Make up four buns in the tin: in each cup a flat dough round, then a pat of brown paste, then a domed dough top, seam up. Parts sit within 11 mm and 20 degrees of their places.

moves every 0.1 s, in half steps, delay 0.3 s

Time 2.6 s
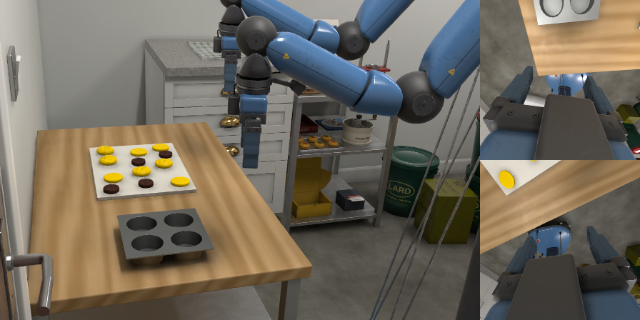C523 R498597607500600500499500600094e575563605 L508604504500600500499500600094e585569499

hold
B500499503
B502497509
B504493518
B505490528
L498500501 B507487537
B509484544
B510481551
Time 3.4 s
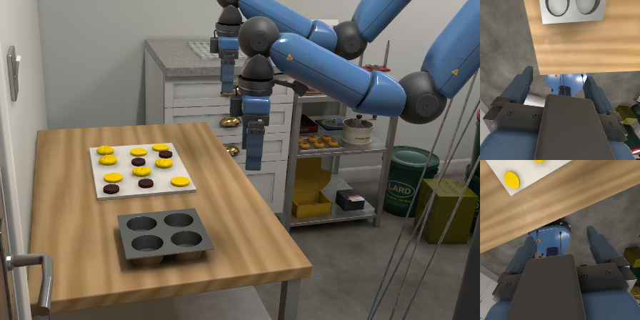C523 R496597602500600500495500600094e572563604 L509604500500600500495500600094e585569499

B511479559
B513477565
B514475569
B515474573
B516473577
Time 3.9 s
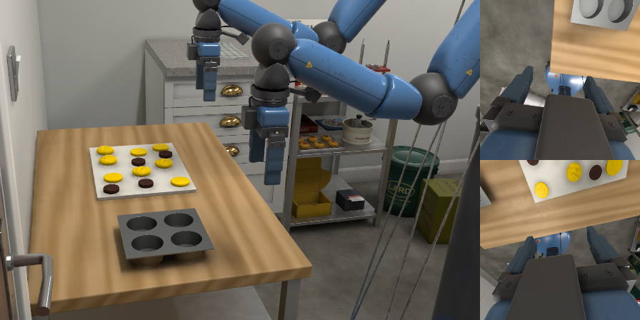C523 R482597581500600500475500597094e558563599 L516604484500600500475500597094e590568497

B516473578
B516473579
B516473579
B516472578
B515473575
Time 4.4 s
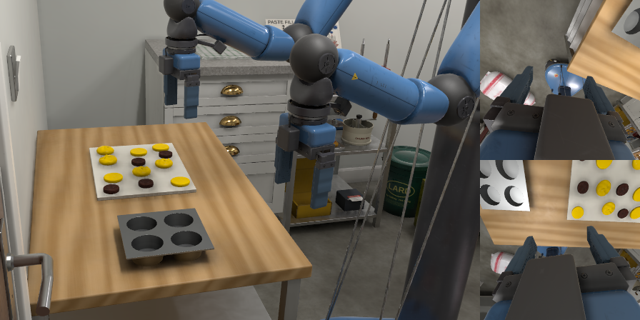C523 R470597546500600500448500586094e538563585 L530604462500600500448500586094e598568497

B514475571
B513477567
R502498500 B512478562
B511480556
B510483548
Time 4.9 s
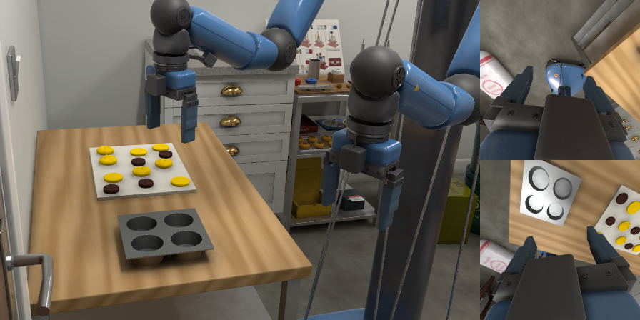C523 R469597509500600500426500567094e523563566 L551604446500600500426500567094e606568499

B508486540
B506488532
B504491524
B502495515
hold
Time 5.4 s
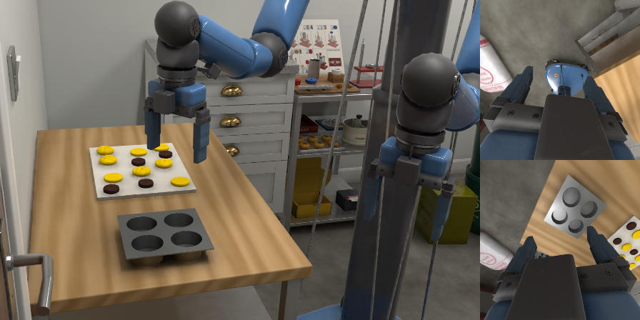C523 R474597485500600500414500552094e516563550 L567604439500600500414500552094e611568501

hold
hold
hold
hold
hold
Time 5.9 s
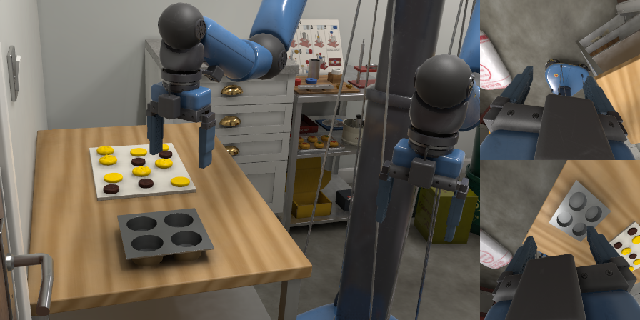C523 R476597481500600500413500548094e515563546 L571604438500600500413500548094e612568502

R498510516500500500464
R499520535
R497530561
R494536581
R495536592
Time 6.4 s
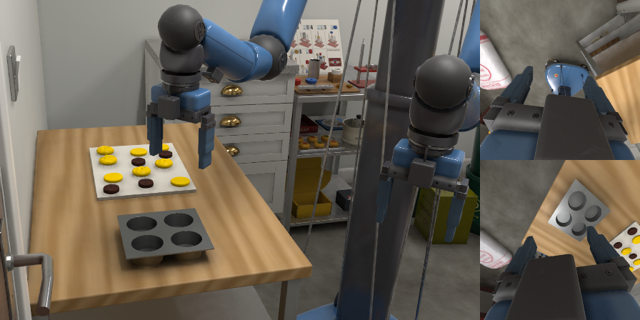C523 R476599483500600500413500548094e515564547 L570604438500600500413500548094e612568502

R494534596
R492538595
R492542595
R494544596
R494546596
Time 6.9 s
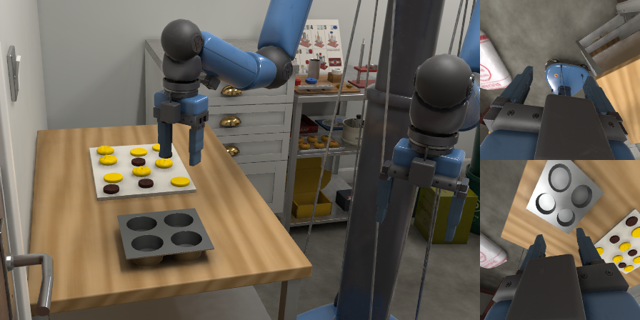C523 R474608506500600500413500548058e521573564 L570604438500600500413500548094e612568502

R494544594
R494544594
R493546593
R493548593
R495550592
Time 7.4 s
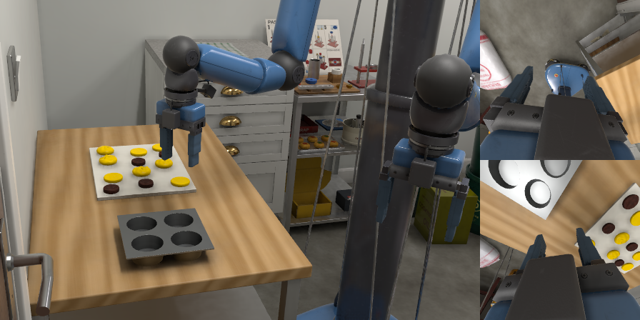C523 R472621533500600500412500548058e531579582 L570604438500600500413500548094e612568502

R495552590
R495554585
R493552575
R495544552
R499534529
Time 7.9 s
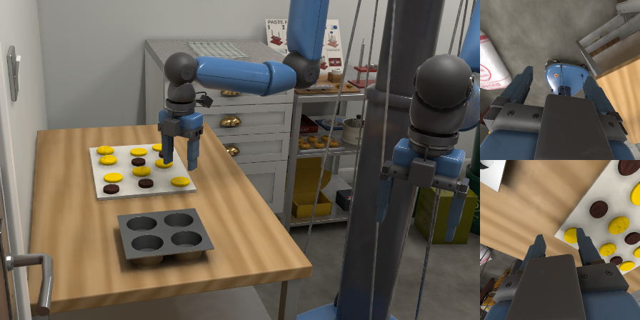C523 R470635558500600499413501548058e542580591 L570604438500600500413500548094e612568502

R499518512
hold
hold
hold
hold
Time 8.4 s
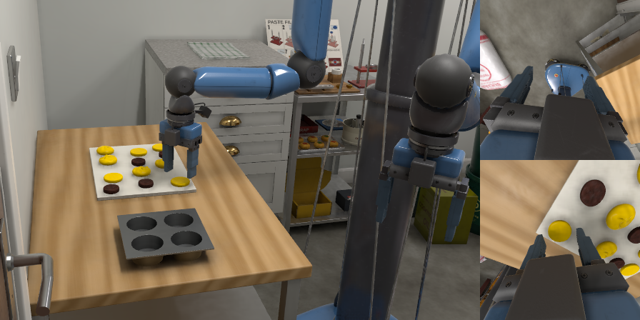C523 R470644569500600500412500548058e546580592 L570604438500600500413500548094e612568502

R500516500
R498530500
R498530500
R500524500
R502516500
R500510500
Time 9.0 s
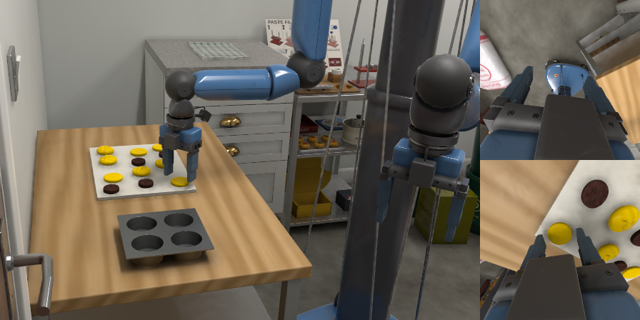C523 R470647568500600500413500548058e545580592 L570604438500600500413500548094e612568502

hold
hold
hold
R500502500500500500480
R500500500
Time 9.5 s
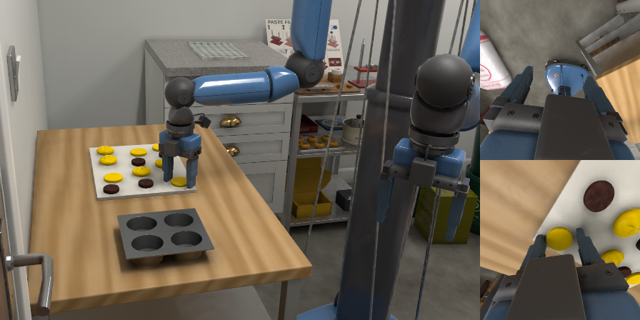C523 R469651568500600500413500548058e545580592 L571604438500600500413500548094e612568502

hold
hold
hold
hold
hold
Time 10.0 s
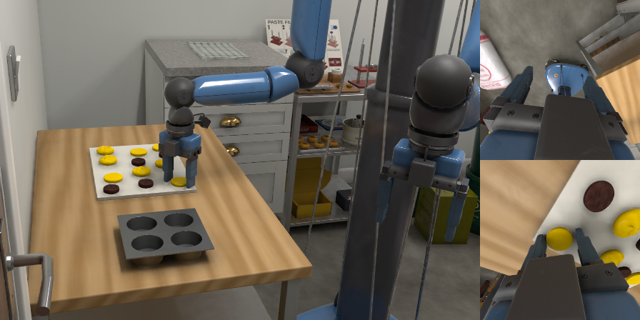C523 R469651568500600500412500548048e545580592 L570604438500600500413500548094e612569502

hold
R500498500
R498496500
R498492500
R500488500
R500478494
R498468483
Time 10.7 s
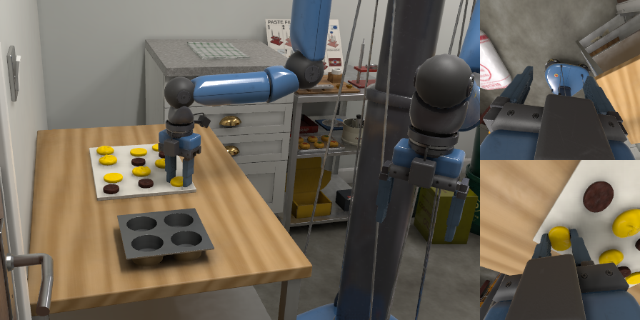C523 R469650568500600500413500548038e545580592 L570604438500600500413500548094e612568502

R495462464
R494462445
R490470425
R488480410
R489490400
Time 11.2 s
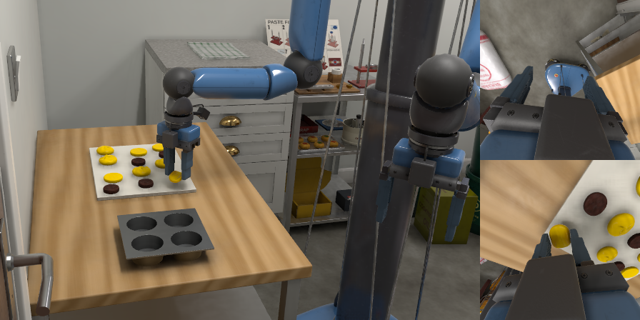C523 R469643562500600500413500548038e544580592 L570604438500600500413500548094e612568502

R488496396
R488498394
R488498394
R488498394
R488498394
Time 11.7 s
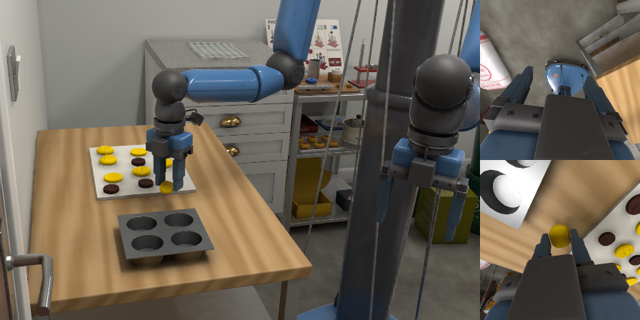C523 R465639536500600501413500548038e532579584 L570604438500600500413500548094e612568502

R488500396
R487500398
R489502406
R490504417
R492506436
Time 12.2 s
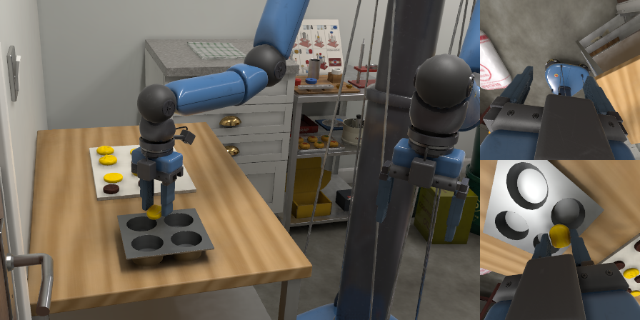C523 R462639506500600501413500549038e518573566 L570604438500600500413500548094e612568502

R495506455
R498506475
R499504487
hold
hold
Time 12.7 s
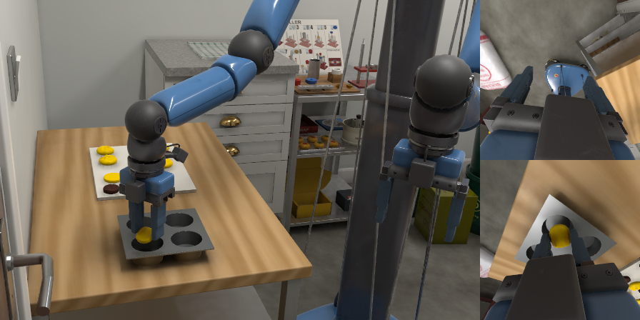C523 R460641487500600500413500548038e508562549 L570604438500600500413500548094e612568502

hold
hold
R500512500
R502524500500500500520
R501516502
R500504500
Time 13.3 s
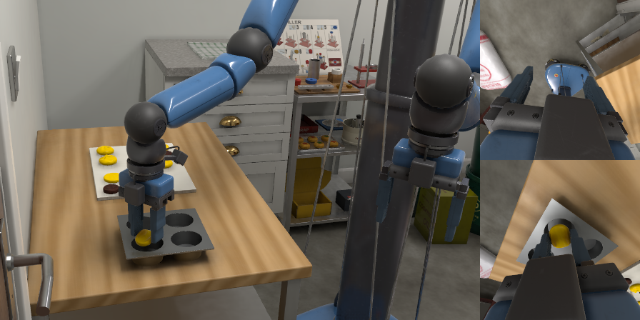C523 R460641487500600500413500548038e508561547 L570604438500600500413500548094e612568502

hold
hold
hold
hold
hold
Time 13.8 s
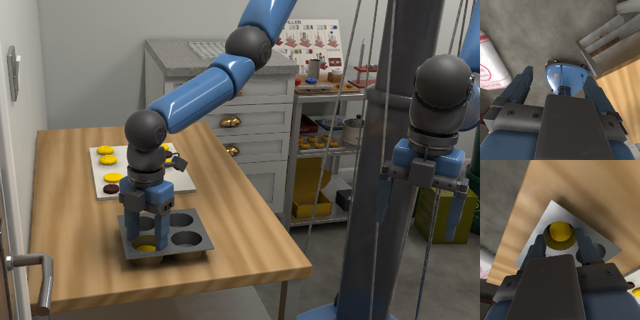C523 R460645487500600500413500548058e507560546 L570604438500600500413500548094e612568502

R500484502
R496470509
R486472538
R474480568
R467490587
R463496594
